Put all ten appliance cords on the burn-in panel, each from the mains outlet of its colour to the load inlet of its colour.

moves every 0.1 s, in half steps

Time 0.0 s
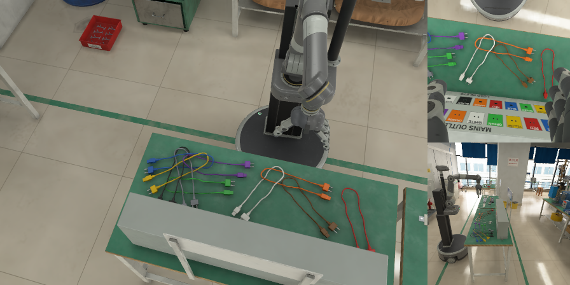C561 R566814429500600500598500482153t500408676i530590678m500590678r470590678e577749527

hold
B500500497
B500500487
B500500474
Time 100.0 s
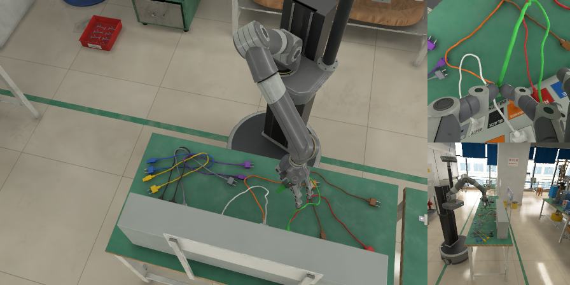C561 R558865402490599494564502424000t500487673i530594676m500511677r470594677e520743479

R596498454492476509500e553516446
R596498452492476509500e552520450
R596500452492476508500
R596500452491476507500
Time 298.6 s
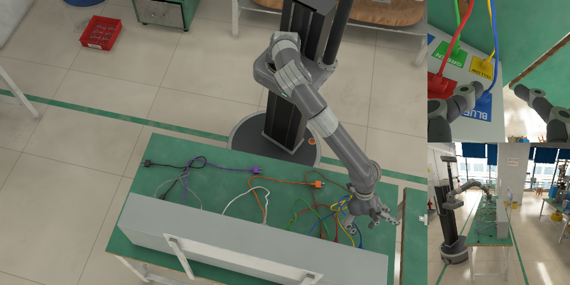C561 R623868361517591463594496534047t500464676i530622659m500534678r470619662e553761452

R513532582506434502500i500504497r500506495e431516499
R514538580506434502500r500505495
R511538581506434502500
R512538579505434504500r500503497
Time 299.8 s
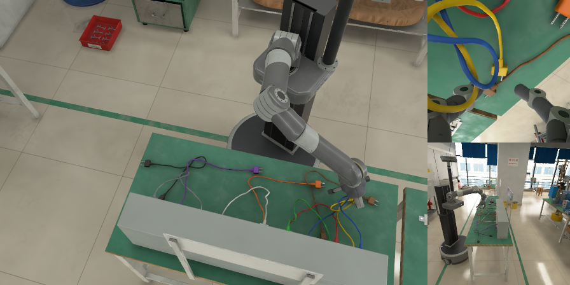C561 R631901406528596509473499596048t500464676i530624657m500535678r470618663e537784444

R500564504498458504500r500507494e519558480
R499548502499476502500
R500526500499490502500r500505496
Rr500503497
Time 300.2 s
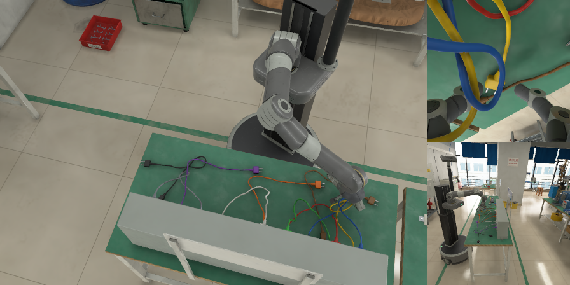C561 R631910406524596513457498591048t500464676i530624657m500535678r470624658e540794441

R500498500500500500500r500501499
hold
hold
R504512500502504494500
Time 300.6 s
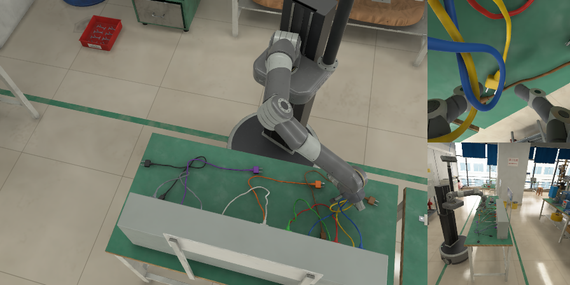C561 R631910406525596513458499591048t500464676i530624657m500535678r470625657e540794441

R511522500504506486500
R511528500504506484500
R509528499504506486500
R506526500503504493500
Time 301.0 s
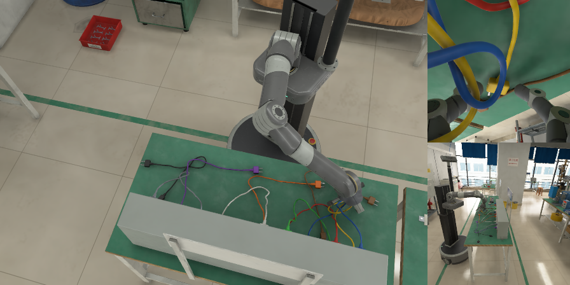C561 R633916406535593515462499592048t500464676i530624657m500535678r470625657e537802441

R504520502
R501510503
R499504502
Rt500499500
hold
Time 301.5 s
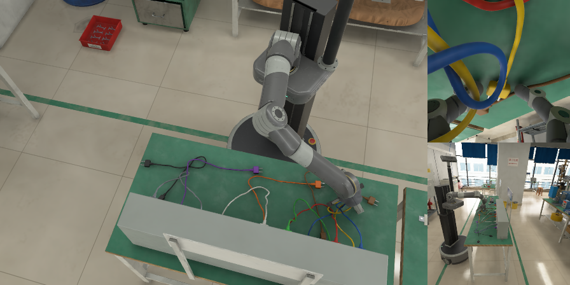C561 R634918406535592515462500592047t500464676i530624657m500534678r470625657e537804440

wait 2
R498502504t500503500m500495499
Rt500504500
Rm500495500
Rt500504500m500496500
Rt500504500m500496500
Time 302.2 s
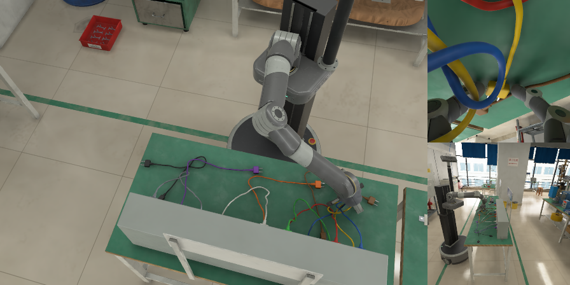C561 R634918406535592515462500593038t500467676i530624657m500528678r470625657e536804440

Rt500504500m500495500
Rt500504500m500495500
Rt500500501m500499500
Rt500514496i500498501m500479492r500497502
Rt500529489i500495504m500459480r500494505
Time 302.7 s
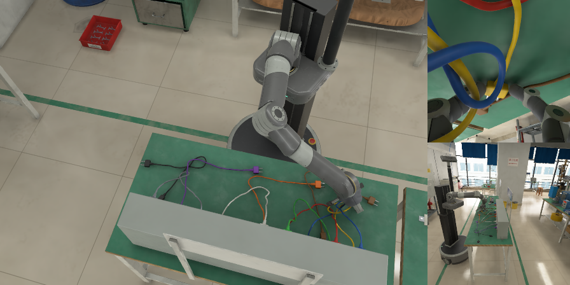C561 R633918406535592515462500593033t500469676i530623658m500525678r470624658e536804440

R499500502t500539482i500493506m500447468r500493506
R499486502i500492506r500492506
R499466502500504500500t500535484i500492506m500451471r500492506
R497440501500520500500t500530488i500492506m500457478r500492506
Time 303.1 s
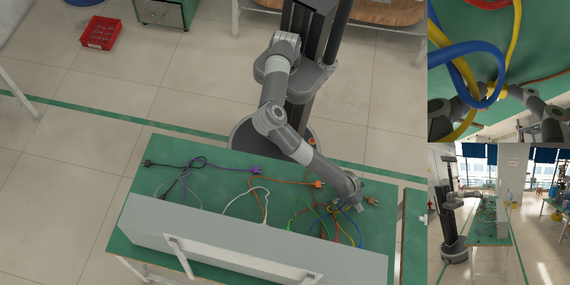C561 R633915407535592515463499593030t500471675i530614665m500524677r470614665e536801441

R494420498500536500500t500525491i500492505m500464483r500492505
R490406498500548500500t500519494i500492505m500471489r500492505
R490400498501554498500t500523492i500492505m500466485r500492505e474404535
R490396498501556498500t500527490i500492505m500461481r500492505e485400541
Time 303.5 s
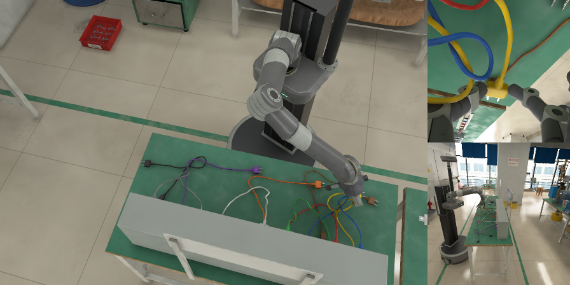C561 R632895406538592501497500600030t500471675i530605672m500524677r470605672e530782447

R490396498502556501500t500531487i500493504m500456476r500493504e498394547
R487400495502556501500t500534485i500497501m500452472r500496502e507394551
R477406488500558500500t500537483i500499500m500448468e511400557
R456422475500558500500i500499500r500499500
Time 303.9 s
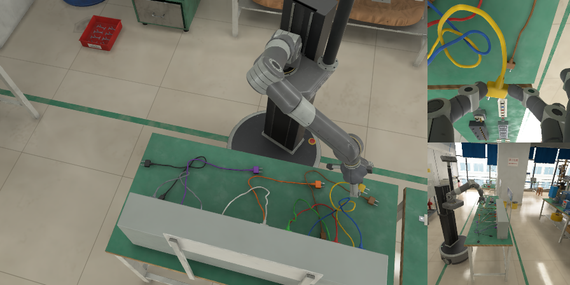C561 R628873404535592485540500592030t500471675i530599675m500524677r470598675e531758458

R436442462502556501500i500497501r500499500
R422470454502556501500i500496501r500498501
R415490449500558500500i500497501r500497501
R413498448500558500500
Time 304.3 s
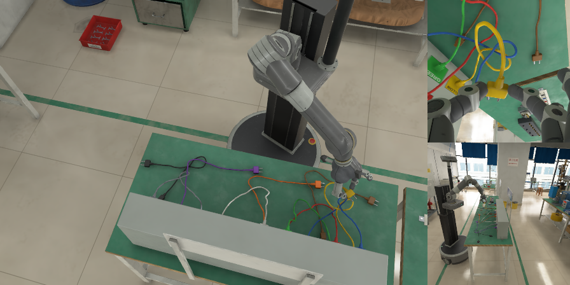C561 R612865394526592472576499566030t500471675i530595676m500524677r470596676e532746468

R413498448499556502500
R413502448499556502500
R418506448499556502500e520494498
R424516448499554502500
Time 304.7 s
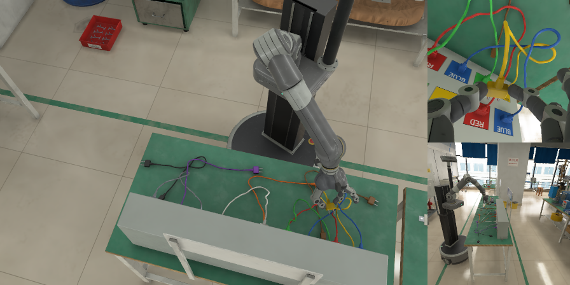C561 R593865382511592464596499527030t500471675i530594676m500524677r470594676e536743470

R433530454501550503500
R452534464501538503500
R472532475499524502500
R487522490
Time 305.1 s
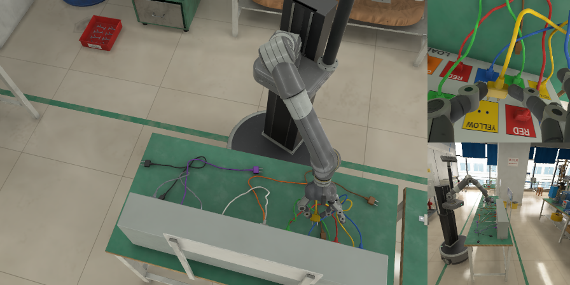C561 R581872373500593463600500498030t500471675i530594676m500524677r470594676e540747465

R496508498
Rt500535484m500450471r500499500
R502498501500500500500t500530488i500496502m500456477r500496502
Rt500524491i500492503m500463483r500492503
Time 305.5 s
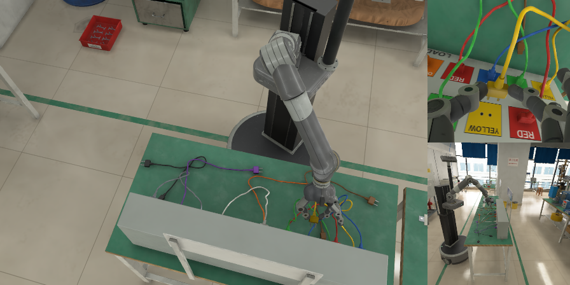C561 R581873373499593462600500497030t500471675i530594677m500524677r470593677e540747464

R499500497t500519494m500471488r500494502
R495500485498502499500t500517495i500499500m500474490r500499500
R492500468498504499500t500517494i500504499r500504499
R489500459499506497500
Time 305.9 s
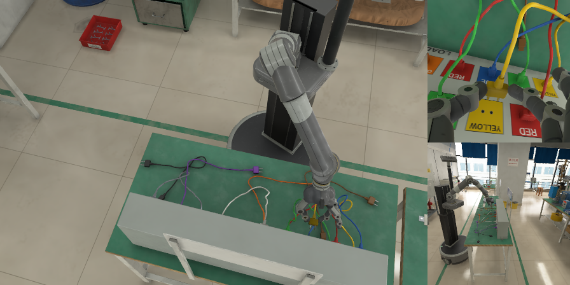C561 R580873369499592462600499496031t500470676i530589678m500524677r470589678e540749463

R486498455499506497500t500518494i500504499r500504498
R489498460498504499500
R491498466498502499500
R494500474
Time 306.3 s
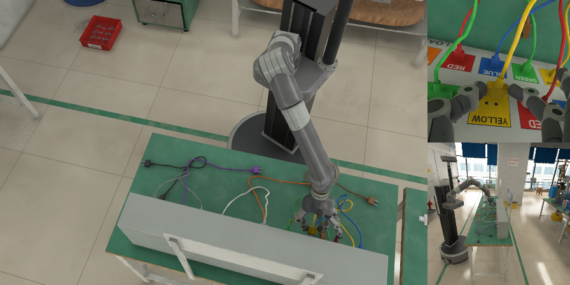C561 R578873360499592461600498492031t500470676i530593677m500524677r470593677e539754459

R493498480
R494500482
R494500482t500520493i500501499m500471488r500501500
R494500482t500524491m500465484
